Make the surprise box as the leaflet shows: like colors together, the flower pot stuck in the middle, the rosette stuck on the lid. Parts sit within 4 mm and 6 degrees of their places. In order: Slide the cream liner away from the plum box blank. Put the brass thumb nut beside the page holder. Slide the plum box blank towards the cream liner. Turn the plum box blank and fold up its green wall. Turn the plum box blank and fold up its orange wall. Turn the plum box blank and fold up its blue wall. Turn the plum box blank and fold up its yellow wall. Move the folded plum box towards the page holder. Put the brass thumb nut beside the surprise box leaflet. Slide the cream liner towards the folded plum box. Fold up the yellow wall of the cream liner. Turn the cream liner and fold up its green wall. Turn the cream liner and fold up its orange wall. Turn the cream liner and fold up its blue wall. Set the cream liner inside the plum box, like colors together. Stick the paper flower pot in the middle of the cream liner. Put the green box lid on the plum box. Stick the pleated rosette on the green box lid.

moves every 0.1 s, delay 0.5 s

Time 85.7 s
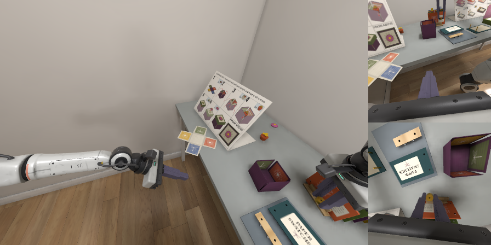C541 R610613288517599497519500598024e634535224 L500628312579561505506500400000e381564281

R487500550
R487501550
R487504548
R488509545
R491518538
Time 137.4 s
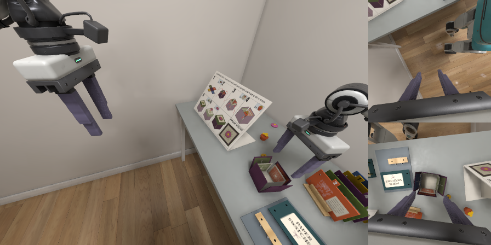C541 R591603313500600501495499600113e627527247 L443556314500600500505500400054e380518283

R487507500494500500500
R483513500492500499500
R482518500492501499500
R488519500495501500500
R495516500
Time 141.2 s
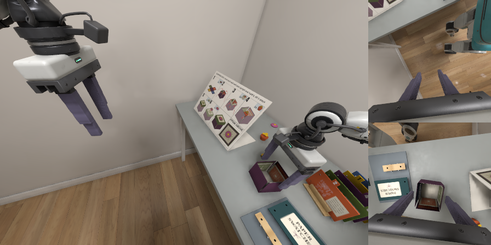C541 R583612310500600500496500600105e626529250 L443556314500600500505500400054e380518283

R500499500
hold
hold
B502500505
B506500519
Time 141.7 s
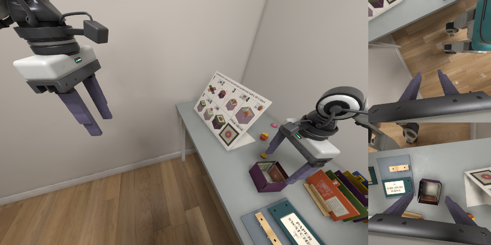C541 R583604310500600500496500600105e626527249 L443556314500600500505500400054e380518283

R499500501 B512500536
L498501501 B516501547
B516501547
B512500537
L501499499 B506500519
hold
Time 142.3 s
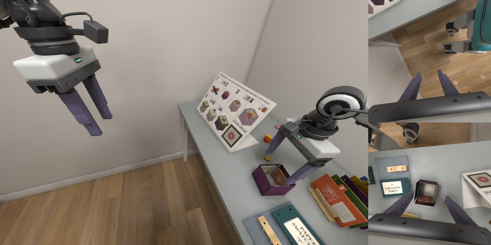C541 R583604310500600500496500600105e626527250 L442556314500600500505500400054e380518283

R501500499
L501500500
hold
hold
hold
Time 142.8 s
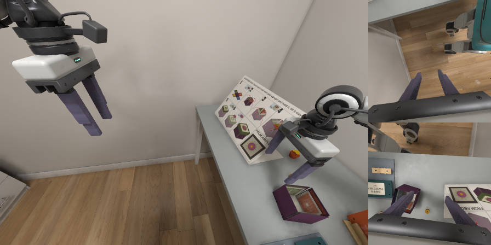C541 R582604310500600500496500600105e626527250 L442556314500600500505500400054e380518283

R502492501500499500460
R504483502500498500460
R507470504500496500460
R510458506500495500500
R511452507500494500468
R511450508500493500500
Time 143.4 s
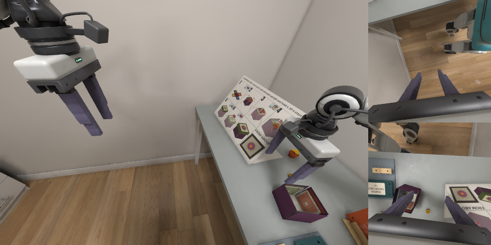C541 R583603310500600500496500600105e626527249 L443556314500600500505500400054e380518283

R511449508500493499500e493481504
R512449508500494499500e492479504
R515451509500494500500
R518454511500493500500
R524459514499493499500
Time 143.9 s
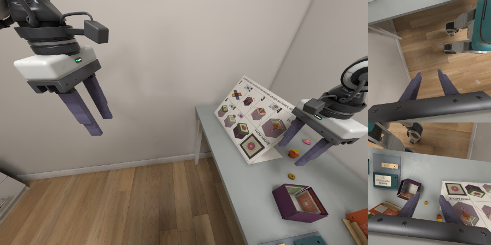C541 R588583313499600500487500599065e626521248 L443556314500600500505500400054e380518283

R529465518500494499500e485479511
R533478521500494500500e485481511
R536491522500494499500e488494513
R537510523501494499500e493505515
R535526522501493499500e496510514
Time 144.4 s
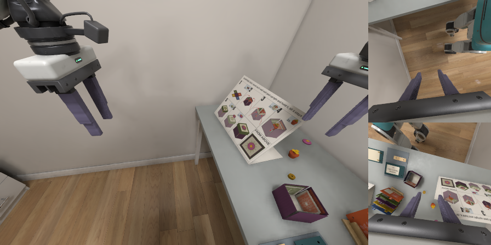C541 R596556318499600500474500596056e620512252 L443556314500600500505500400054e380518283

R531537519500493499500
R525543516500494499500
R519548512501494499500
R514551508501493499500
R512552506501493499500
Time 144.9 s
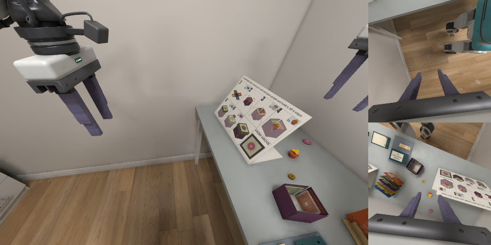C541 R615551330499600500462500593056e615509260 L443556314500600500505500400054e380518283

R510552507501494499500
R510552507500494500500
R511552507500494500500
R510551507501493500500
R509549506501494500500
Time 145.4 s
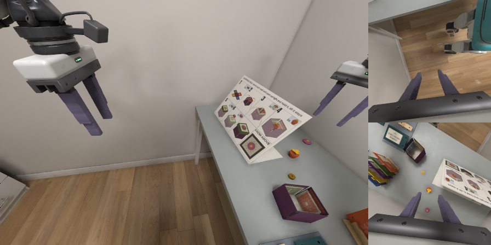C541 R626575336500600500450500587056e617520263 L443556314500600500505500400054e380518283

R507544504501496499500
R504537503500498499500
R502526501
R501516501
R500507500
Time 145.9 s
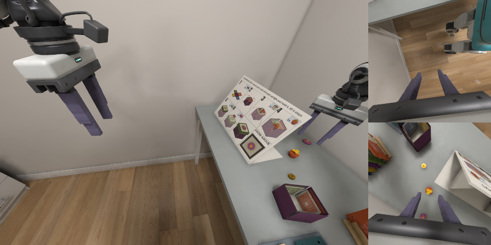C541 R631604340499600500440500580056e616533267 L443556314500600500505500400054e380518283

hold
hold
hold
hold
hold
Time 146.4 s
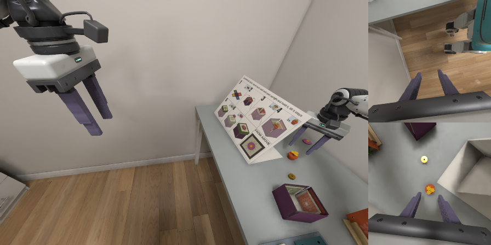C541 R633620341500600500438500578056e615539269 L443556314500600500505500400054e380518283

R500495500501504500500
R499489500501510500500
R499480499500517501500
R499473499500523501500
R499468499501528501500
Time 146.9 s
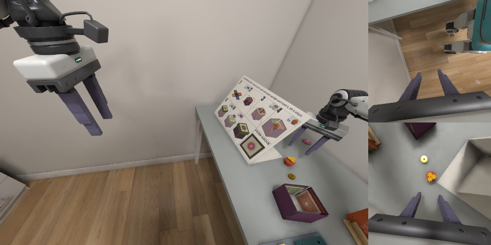C541 R633620341500600500438500579056e615539269 L443556314500600500505500400054e380518283

R499467498501530501500
R498466498501530502500
R498466499500530502500
R498466499500530502500
R498466499500530502500e498482498
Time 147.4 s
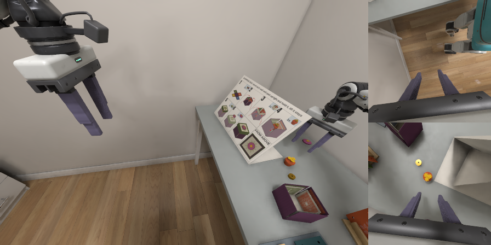C541 R632610341500600501464499593056e617534266 L443556314500600500505500400054e380518283

R498467498500530502500
R498467499500530502500
R499467499500530502500
R499466499500530502500
R498466499500530502500
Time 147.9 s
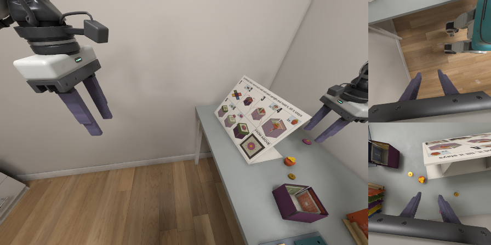C541 R632591340498600503521497598056e617525264 L443556314500600500505500400054e381518283

R497466499500530502500
R497466498499529503500
R497467497499530503500
R495468495499530503500
R494469493499530503500
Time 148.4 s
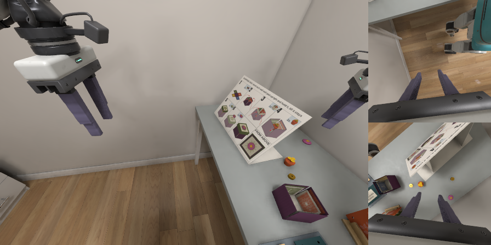C541 R631572339497600505571499570056e615518264 L443556314500600500505500400054e380518283

R493474492499530503500
R493482492499530503500
R494498493499530503500
R494513494499529503500
R495525494499530503500e517508482
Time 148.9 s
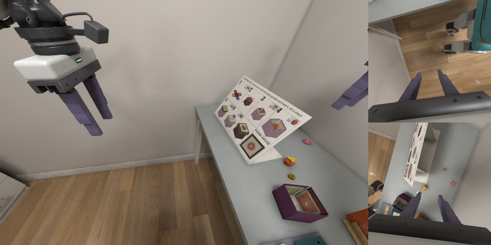C541 R629554337494600507598504521056e612510264 L443556314500600500505500400054e380518283

R495531495499530504500
R496533496499530504500
R497533497499530504500
R497533498499530505500
R498534499498530505500
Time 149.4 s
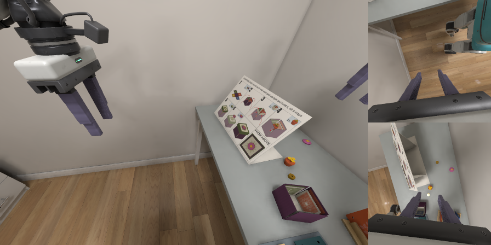C541 R625552333494599509593509465056e617510257 L443556314500600500505500400054e380518283

R498534499498530505500
R498534499498530504500
R499534498498530504500
R499534498499529505500e505507494
R499533499499529505500e504506494
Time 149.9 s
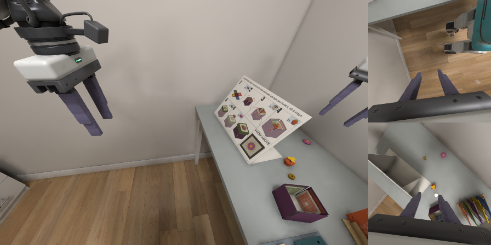C541 R623570332492599511558514420056e624518251 L443556314500600500505500400054e380518283

R498533499498530505500e504511496
R498534499498530505500e503510499
R499533499498529505500e502508499
R499532499498529505500e502509499
R498533499498529505500
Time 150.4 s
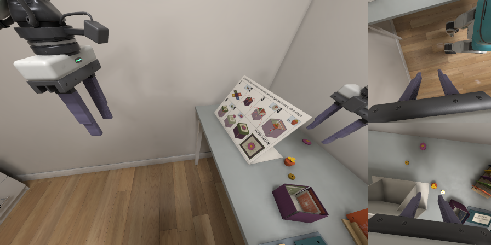C541 R622589331490599513505513401056e627523247 L443556314500600500505500400054e380518283

R498533498498528505500
R499529499498526505500
R499521500498520504500
R499514500499512503500
R500507500500506501500
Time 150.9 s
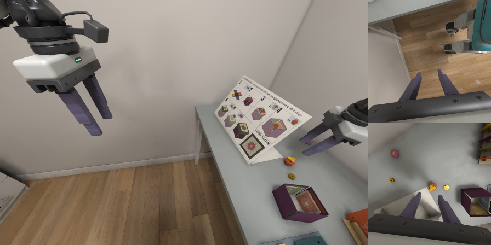C541 R621607330488598515450507414056e628528246 L443556314500600500505500400054e380518283

hold
hold
hold
R500503500
R500508499
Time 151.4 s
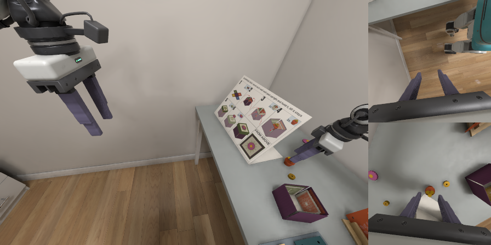C541 R621620330487598516422500438056e628532247 L443556314500600500505500400054e380518283

R500515500
R500519500
R500519500
R500517500
R500511500
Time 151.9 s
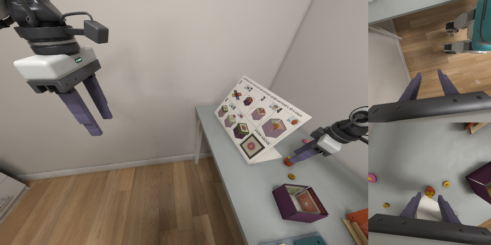C541 R621621330487598517421500439056e628532247 L443556314500600500505500400054e380518283

R500506500499500500500
R500502500
hold
hold
R500500500500500500479
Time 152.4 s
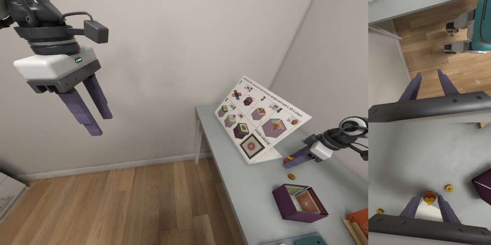C541 R621630330487598517421500438056e627535249 L443556314500600500505500400054e380518283

hold
hold
hold
hold
hold
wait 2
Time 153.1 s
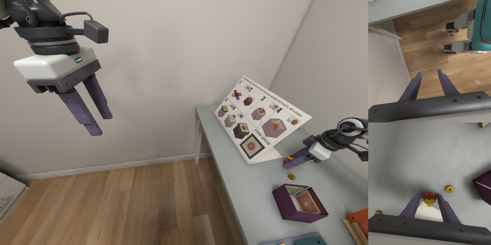C541 R621631330487598516421500438046e627536250 L443556314500600500505500400054e380518283

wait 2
R500495500
R500489499
R500481498
R500476496501499500500
R502479486500493500500
R503487475499487500500
R503497464500482500500
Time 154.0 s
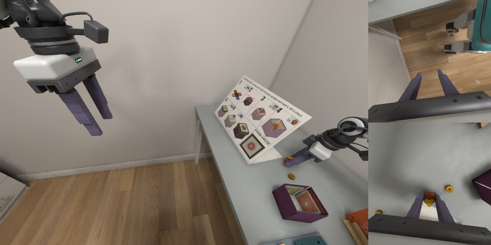C541 R621629330487598516421499438038e627535249 L443556314500600500505500400054e380518283

R504504455500478500500
R504507453500477500500
R504507457500479501500
R503505468500484501500
R502504479500490500500
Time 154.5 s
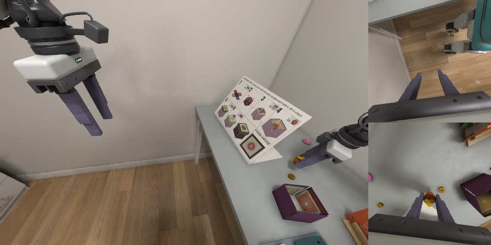C541 R622620319485598514433500425038e631533238 L443556314500600500505500400054e380518283

R500502490
R500500497499499500500
hold
R500500501
hold
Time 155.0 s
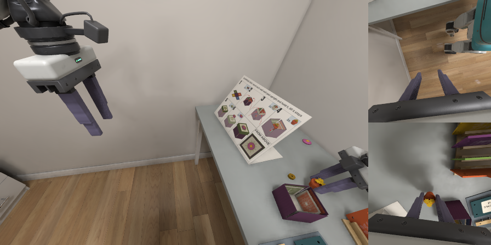C541 R623623299481598509462501408038e634538221 L443556314500600500505500400054e380518283

R500503500
R500506500
R500510500
R500513501
R500513501
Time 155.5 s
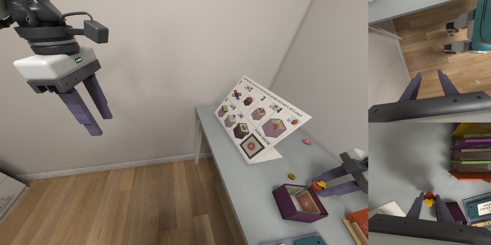C541 R623623299481598508463500407038e634538221 L443556314500600500505500400054e380518283

R500511500
R500507500
R500504500
hold
hold
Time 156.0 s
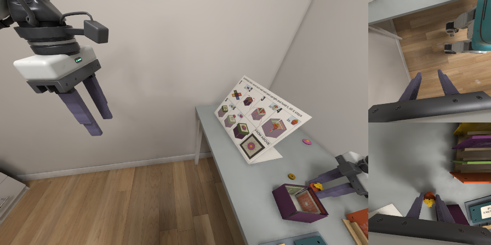C541 R623629299481598508463500407038e634538223 L443556314500600500505500400054e380518283

hold
hold
R501501500500500500508
hold
hold
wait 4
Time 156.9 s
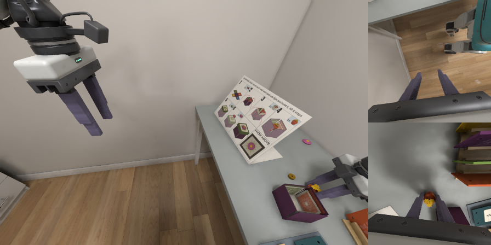C541 R624631299481598508463500407038e634538223 L443556314500600500505500400054e381518283

hold
R500497500
R500492500
R500481500
R499469500
R499465500
R500472500
R500483500
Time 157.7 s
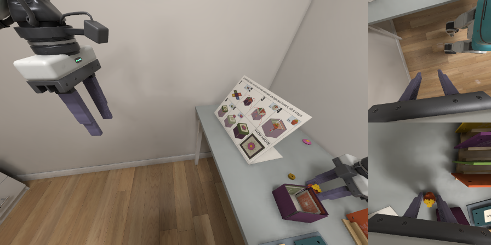C541 R624630299481598508463500407046e634538223 L443556314500600500505500400054e380518283

R500493500
hold
hold
R500502500500496499511
R500504500500491496500
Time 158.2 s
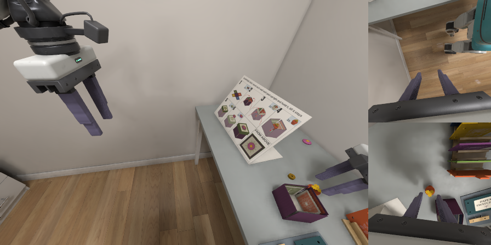C541 R624615299481598508463501407046e634537219 L443556314500600500505500400054e380518283

R500506500500485493500
R500507500499479491500
R500508500499476490500e499494513 Le500500500
R500508501498477491500
R500505501498482493500
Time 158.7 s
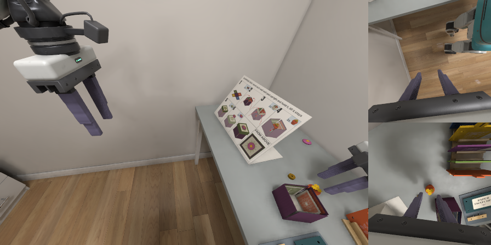C541 R624615299483598507469501405057e634537220 L443556314500600500505500400054e380518283

R500504500499488495500
R500502500500494498500
hold
R500500500
hold
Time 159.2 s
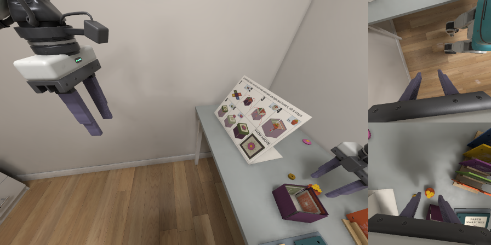C541 R624619299497600501506501400057e633535226 L443556314500600500505500400054e380518283

hold
R500504500
R500509500
R500515500
R500519500
R500519500500500499500
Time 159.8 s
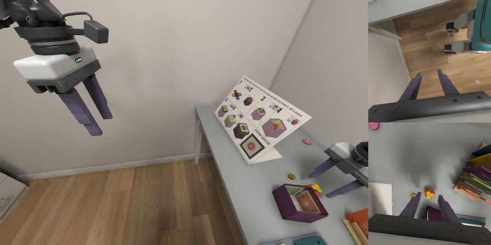C541 R624620299499600500514500401057e633535226 L443556314500600500505500400054e380518283

R500516500
R500511499
R500506500
hold
hold
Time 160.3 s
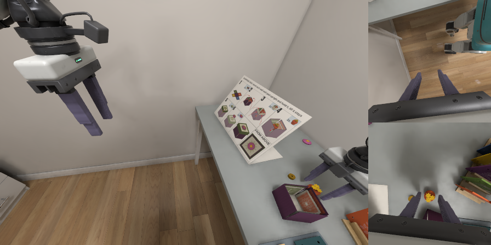C541 R624628299500600500514500401057e633536229 L443556314500600500505500400054e380518283

R500500500500500500479
hold
hold
hold
hold
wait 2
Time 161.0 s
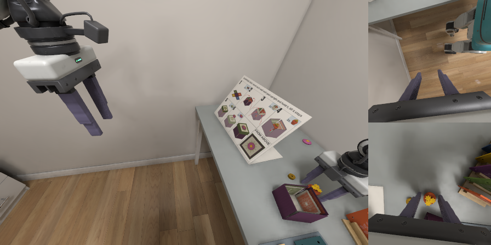C541 R624631299500600500514500401057e633537230 L443556314500600500505500400054e380518283

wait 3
R500495500
R500489500
R499480499
R498472499
R495466498500496500500
R491462496500491500500
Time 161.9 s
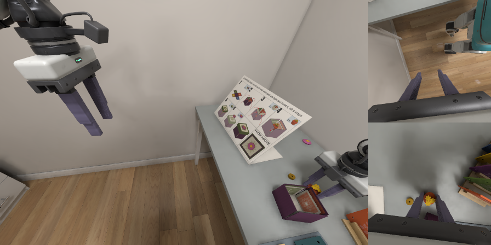C541 R624631299500600500514499401038e633536229 L443556314500600500505500400054e380518283

R484462493500486500500
R477465490499483500500
R469474487499482500500
R464485484500482501500
R462495483500483501500
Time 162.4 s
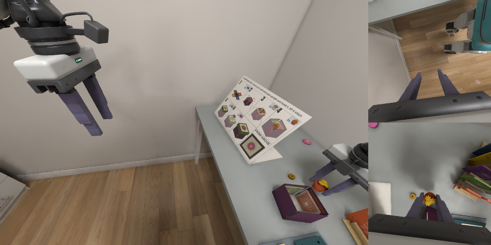C541 R622617298500600500518500402038e634535224 L443556314500600500505500400054e380518283

R464502484499484500500
R472505488499488500500
R482504493500493501500
R491502497500497501500
R497501499
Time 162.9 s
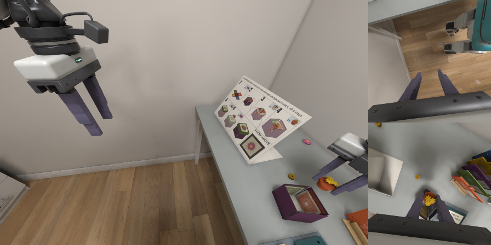C541 R606602291500600501548501412038e634535221 L443556314500600500505500400054e380518283

hold
hold
R500504500500500501500
R500508501
R500514501
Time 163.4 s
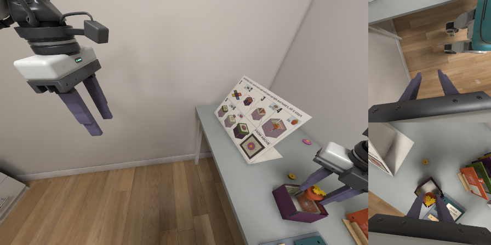C541 R595604287501600500562500421038e634535222 L443556314500600500505500400054e380518283

R499520501
R499526501e498499506
R499530501
R500530501500500500500
R500529500
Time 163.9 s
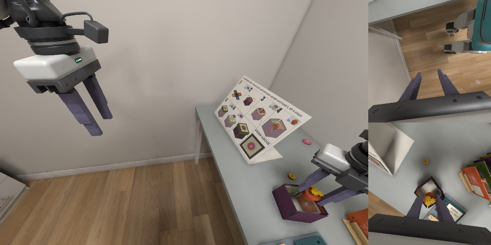C541 R595608287499600500562501421038e634535222 L443556314500600500505500400054e380518283

R501524500
R500520499
R500514499
R500510499
R501506500
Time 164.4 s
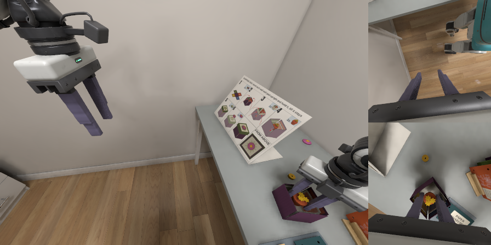C541 R595623288499600499562500421038e633536226 L443556314500600500505500400054e380518283

R500504500
R500503500
hold
hold
hold
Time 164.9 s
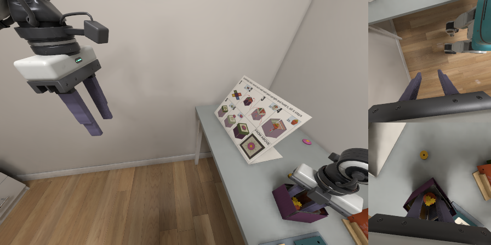C541 R595631287499600500562500421038e633537228 L443556314500600500505500400054e380518283

hold
R500502500
R500500500
R500498500
R500497500
hold
R500499500
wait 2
R501500500
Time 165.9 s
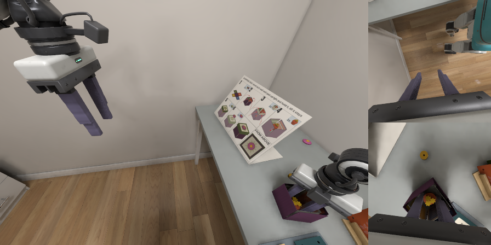C541 R595630287500600500562500421038e633537228 L443556314500600500505500400054e380518283

R501500499
R501501499
R501502499
hold
R500502500500500500507
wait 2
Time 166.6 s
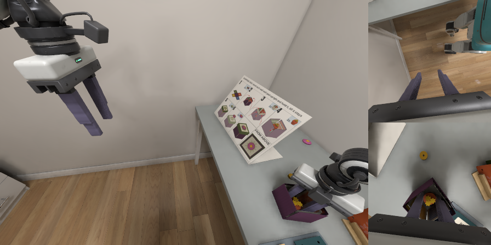C541 R595630287499600500562500421038e633537227 L443556314500600500505500400054e380518283

hold
hold
hold
hold
R500498500
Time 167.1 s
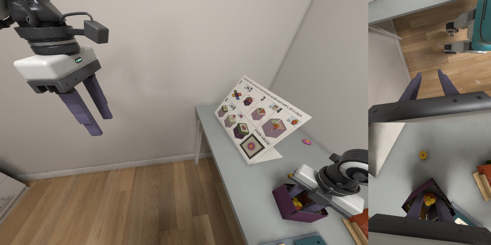C541 R596631287499600500562500421038e633538227 L443556314500600500505500400054e380518283

R500493500
R500480500
R500467500
R500458500
R500455500
R500462500
R500474500
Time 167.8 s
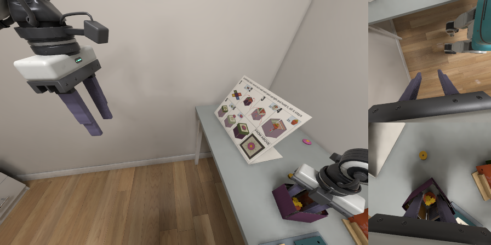C541 R596628287499600500562500421045e634537225 L443556314500600500505500400054e380518283

R500487500
hold
hold
hold
R498495501
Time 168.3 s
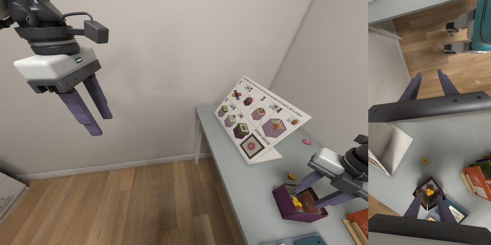C541 R596607287499600500562501421045e634535222 L443556314500600500505500400054e380518283

R496488501
R493479503e498490507
R490471504
R488464505
R486462505
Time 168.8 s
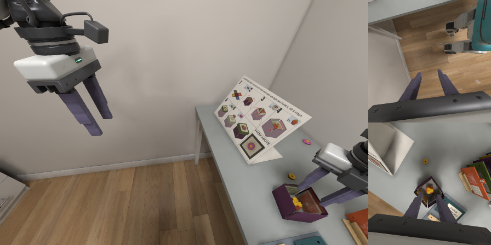C541 R595604287499600500562500421045e634535222 L443556314500600500505500400054e380518283

R487463505
R489468505
R492477503
R495485502
R498493501
